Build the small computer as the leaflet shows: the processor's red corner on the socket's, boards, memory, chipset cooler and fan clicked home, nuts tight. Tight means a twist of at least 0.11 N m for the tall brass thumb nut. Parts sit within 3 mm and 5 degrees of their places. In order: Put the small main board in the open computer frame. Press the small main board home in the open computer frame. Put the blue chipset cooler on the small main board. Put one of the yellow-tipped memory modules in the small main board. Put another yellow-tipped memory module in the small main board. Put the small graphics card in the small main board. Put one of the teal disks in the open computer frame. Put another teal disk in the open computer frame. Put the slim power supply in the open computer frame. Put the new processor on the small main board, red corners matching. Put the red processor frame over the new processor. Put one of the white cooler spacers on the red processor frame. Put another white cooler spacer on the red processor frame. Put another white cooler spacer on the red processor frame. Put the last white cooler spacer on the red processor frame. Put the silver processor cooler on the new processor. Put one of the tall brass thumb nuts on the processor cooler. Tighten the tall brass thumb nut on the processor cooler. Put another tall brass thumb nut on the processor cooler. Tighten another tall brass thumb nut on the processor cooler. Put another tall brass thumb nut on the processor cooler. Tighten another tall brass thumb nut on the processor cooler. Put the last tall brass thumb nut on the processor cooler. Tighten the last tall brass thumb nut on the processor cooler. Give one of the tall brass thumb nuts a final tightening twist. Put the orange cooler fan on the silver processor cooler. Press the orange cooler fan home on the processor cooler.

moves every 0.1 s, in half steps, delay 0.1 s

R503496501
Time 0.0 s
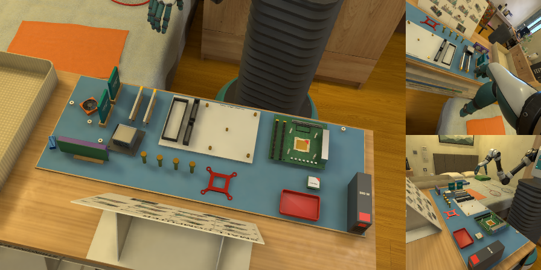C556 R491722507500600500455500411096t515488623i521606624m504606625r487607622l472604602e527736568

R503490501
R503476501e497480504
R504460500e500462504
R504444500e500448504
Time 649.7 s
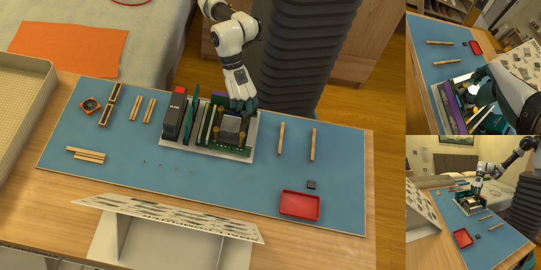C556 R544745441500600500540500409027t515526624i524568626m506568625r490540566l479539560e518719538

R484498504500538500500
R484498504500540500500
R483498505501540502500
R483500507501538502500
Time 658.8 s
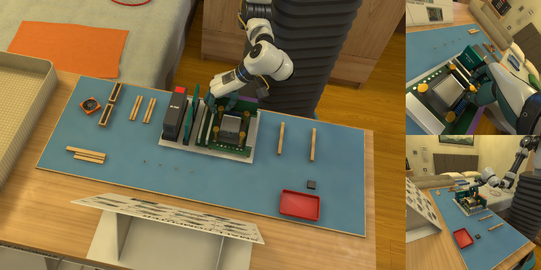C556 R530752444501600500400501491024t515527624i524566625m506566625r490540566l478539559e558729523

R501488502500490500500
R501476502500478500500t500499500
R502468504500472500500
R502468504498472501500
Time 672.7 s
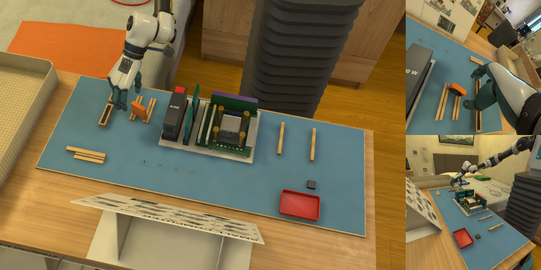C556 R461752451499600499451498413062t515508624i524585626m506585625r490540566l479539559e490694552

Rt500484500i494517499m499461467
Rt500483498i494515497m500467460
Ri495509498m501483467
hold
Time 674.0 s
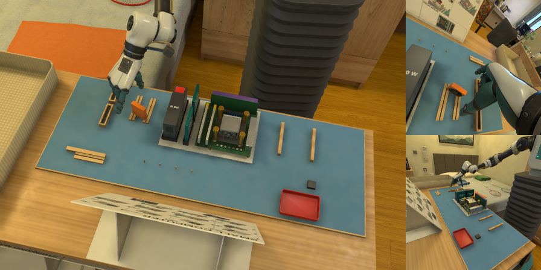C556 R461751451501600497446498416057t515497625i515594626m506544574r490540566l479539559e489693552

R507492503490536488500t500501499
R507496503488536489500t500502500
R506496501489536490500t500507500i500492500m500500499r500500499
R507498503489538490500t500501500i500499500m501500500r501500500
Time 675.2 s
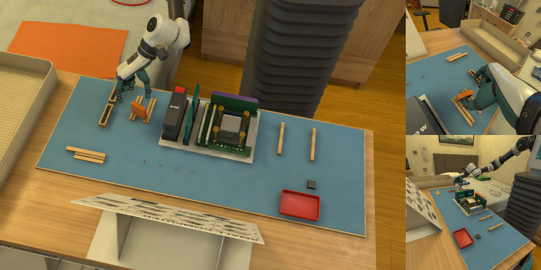C556 R465751451505593465402498481044t515506625i515587626m506544575r490540567l479539560e499706553

R510504501485536498500
R508506502484538501500
R510506501485536502500
R510506501485536502500
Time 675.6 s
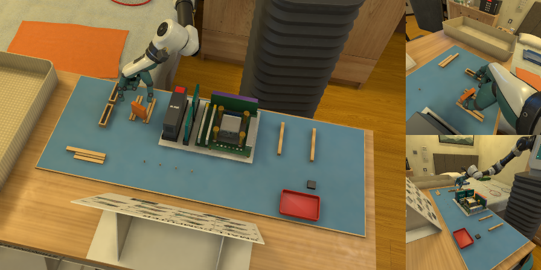C556 R466752451495589454400498507044t515506625i515587626m506544574r490540566l479539560e507715551

R510506501485538502500
R512508500484538505500
R512510500484538505500
R512510500485536507500
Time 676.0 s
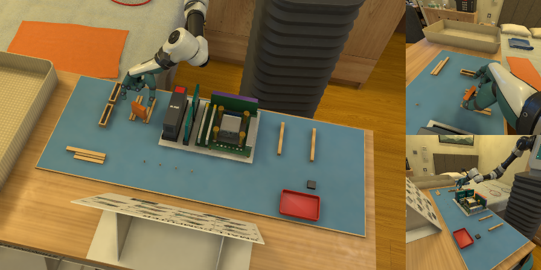C556 R467754451480583448406498533044t515506625i515587626m506544574r490540566l479539560e518722545

R512512500487534506500
R509514499490528506500
R504512500493518504500
R503506501497508502500
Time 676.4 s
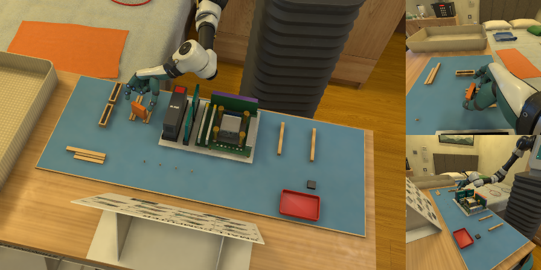C556 R468757451465577447415499553044t515506625i515587626m506544574r490540566l479539560e526726540

hold
hold
hold
hold
R502500499
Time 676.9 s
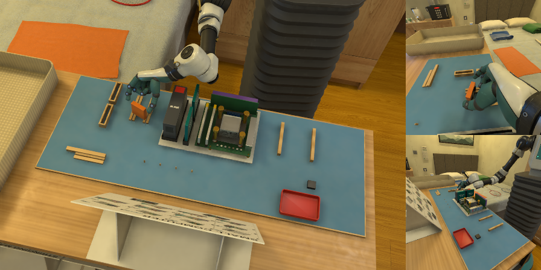C556 R468757451464577447416499555044t515506625i515587626m506544574r490540566l479539560e526726540

R502504499498498497500
R500508500498496497500
R501508502
R501508502
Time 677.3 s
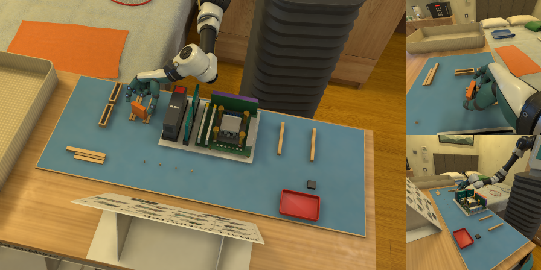C556 R468759451466577446415501553044t515506625i515587626m506544574r490540566l479539560e526726541

R503508501
R503510501
R503510501
R502510499
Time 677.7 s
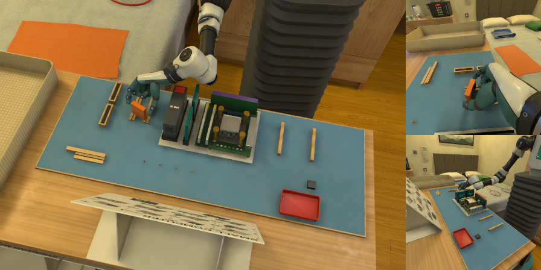C556 R468762451466577446415500553044t515506625i515587626m506544574r490540566l479539560e527727541

R502508499
R502508499
R503508501
R503504501
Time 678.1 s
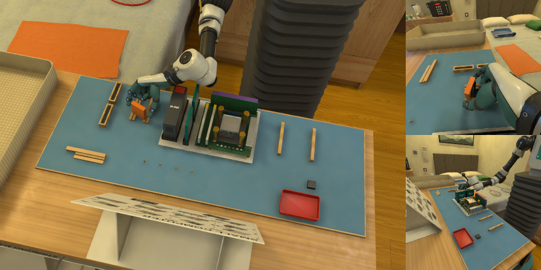C556 R468764451466577446415501553044t515506625i515587626m506544574r490540566l479539560e527727540

R501502502
hold
hold
hold
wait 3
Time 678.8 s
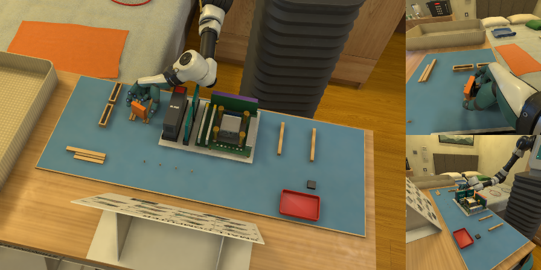C556 R468765451466577446415500553044t515506625i515587626m506544574r490540566l479539560e528727540

Rt500503500i500496500
hold
Ri500496500
Rt500503500i500496500
Ri500495500
hold
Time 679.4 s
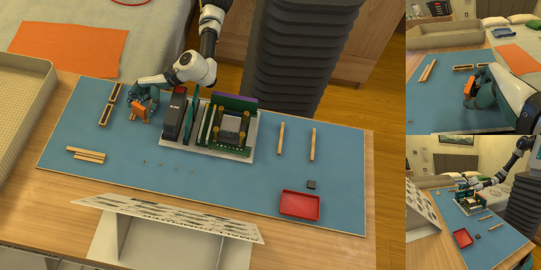C556 R468765451466577446415500553037t515510625i515580626m506544574r490540566l479539560e528727540

Rt500503500i500495500
Ri500495500
Rt500503500i500495500
Rt500504500i500498500
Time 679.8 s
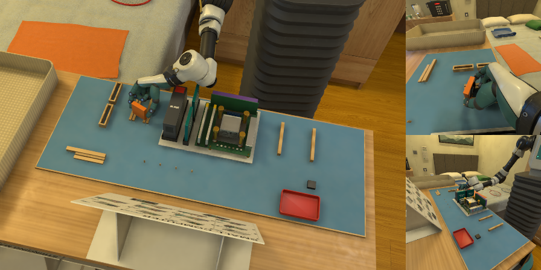C556 R468765451466577446415500553032t515513625i515575626m506544574r490540566l479539560e528727540

Rt500503499i500496499l500500499
Rt500507499i500492498m500500498r500500498l500500498
Rt501511499i501488498m500500497r500500497l501500497
Rm500500497r500500497
Rt501513499i501488499m500500497r500500497l501501497
Ri501488498m500500497r500500497
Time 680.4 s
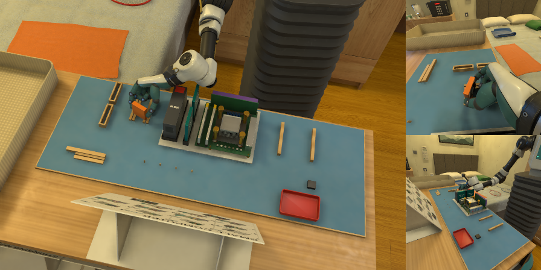C556 R468765451466577446415500553030t515514624i515574625m506544570r490540562l479540556e528727540

R503494501m500500497r500500497l500500498
R503490501m500500497r500500497l500500498
R502484499
R502476499m500500497r500501497l500501498
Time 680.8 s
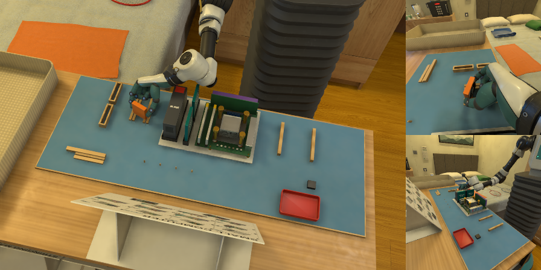C556 R468764451466577446415500553030t515513625i515573625m506544567r490540559l479540554e527727540

R502476499
R503484501m500500497l500501498
hold
Rm500501498r499501499l500501499
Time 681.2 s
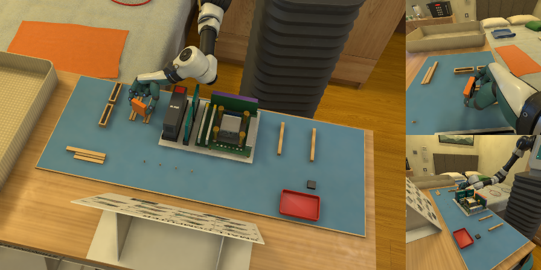C556 R468761451466577446415500553030t515513625i515573625m506544563r490541557l478541551e526727541

hold
hold
Rt500512499r500502499
R502498499
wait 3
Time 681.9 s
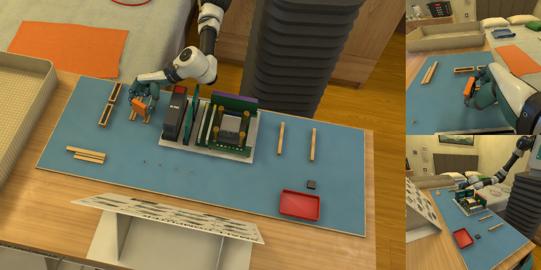C556 R468761451466577446415500553031t515513625i515573625m506545562r490543556l478542551e526727540

R496496493508488495500
R490496488517474489500
R487492483521468489500
R488494484522468491500
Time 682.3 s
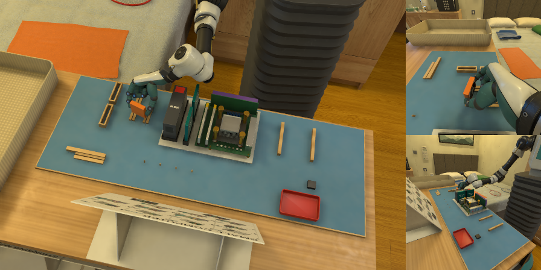C556 R466761448478584450409501541031t514513625i515573625m506545562r490543556l478542551e522724540

R488494481522468493500
R489494483522468493500
R490494480523468495500
R488494481524466497500
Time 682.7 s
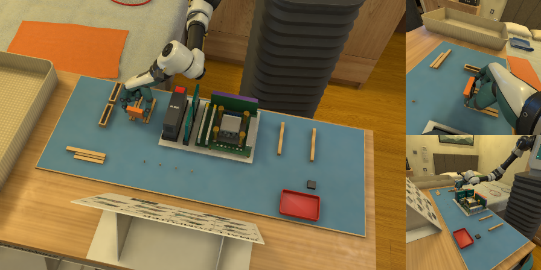C556 R464761445493592460402500519031t514513625i515573625m506545562r490543555l478542551e517721537

R490494480524468497500
R489494483523468499500
R491496482522468500500
R491496482523468502500
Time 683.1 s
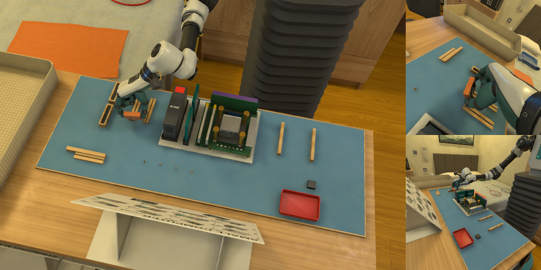C556 R462761442501597476400500496031t514513625i515573625m506545562r490543555l478542551e515718531

R493496481524468504500
R493496481524468504500
R493498481523468507500
R493498481523468507500
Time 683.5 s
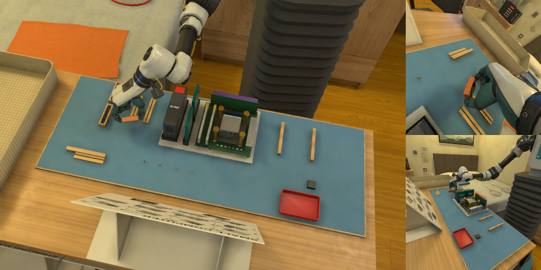C556 R460761438502600493404500473031t514513625i515573625m506545562r490543556l478542551e516716523

R494498483523468509500
R494498483521468510500
R495500482521468510500
R495498482519468512500
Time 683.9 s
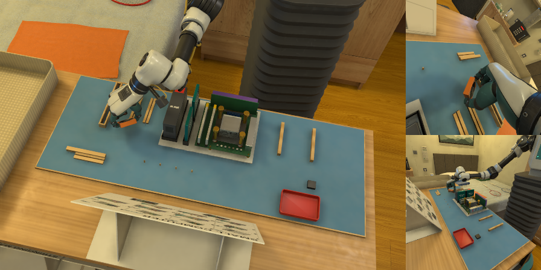C556 R458762435495600509412500452031t514513625i515573625m506545562r490543556l478542551e518714516

R495500484519468514500
R495502484519468514500
R496504483517468515500
R495506484515468516500
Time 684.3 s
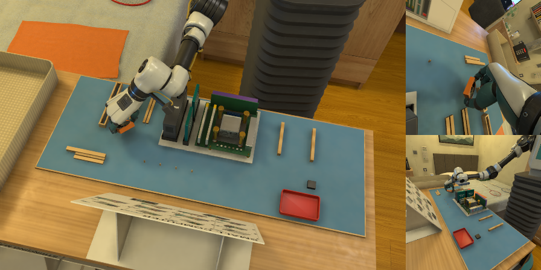C556 R456763431482597519426500433031t514513625i515573625m506545562r490543555l478542551e520713510

R498510489513476513500
R501506494508486509500
R502502499503492505500
hold
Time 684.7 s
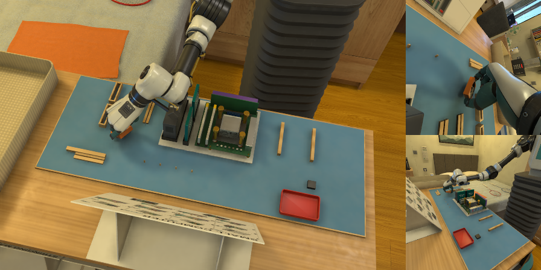C556 R455765429473594523435500424031t515513625i515573625m506545562r490543555l478542551e522712508

hold
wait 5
R502496503
R502494506
hold
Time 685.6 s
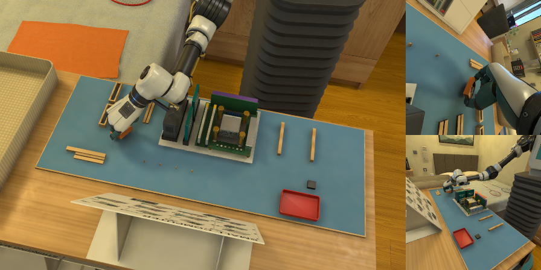C556 R455765430473594522435500424031t515513625i515573625m506545562r490543555l478542551e522712508

hold
hold
R503496501
R502500499
R503504498
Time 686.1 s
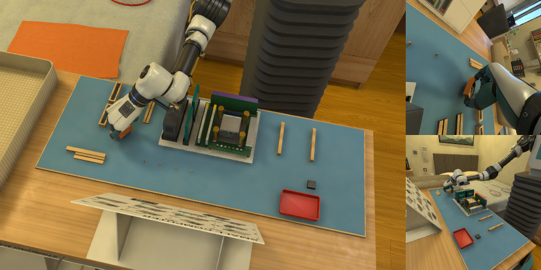C556 R455765430473594522435500424031t514513625i515573625m506545562r490543555l478542551e522712508

R503506501
R503506501
R504506500
R508506497
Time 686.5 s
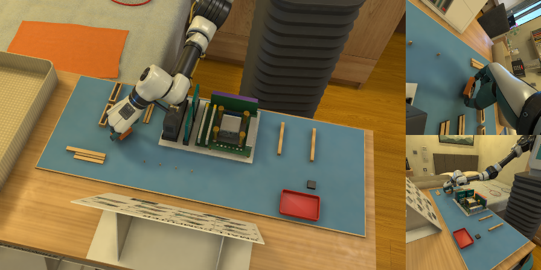C556 R455767429473594522435500424031t514513625i515573625m506545562r490543555l478542551e523712507

R508506497
R508506497
R506506498
R504506500t502513499
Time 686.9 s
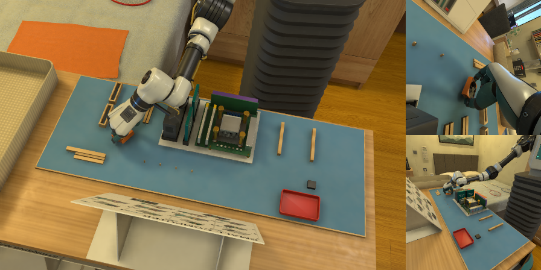C556 R456769428473594523435500424031t514513625i515573625m506545562r490543556l478542551e524712505

hold
hold
R502496503
hold
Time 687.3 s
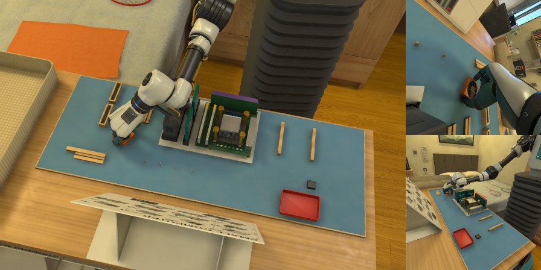C556 R456770428473594523435500424031t514513625i515573625m506545562r490543555l478542551e524712505

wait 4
R503494501t501507499i501494499
Rt500501500i500499500
Rt500498500i500502500
R501494502t500496500i500504500
